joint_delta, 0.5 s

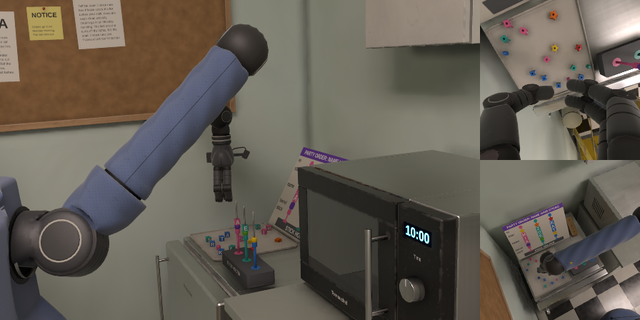R joints -23 138 17 102 -67 39 -50, 687 -532 155, -3 -1 -100, -100 4 3, 18, tips 0 -21 159, 15 20 160, -15 19 160. Torso joints 481. Base. Camera -1040 -617 597, 98 2 -18, 1 -100 -5

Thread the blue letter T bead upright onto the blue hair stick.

R380496564466518436175499t500499500i500501500m500499500 T502 B500500500
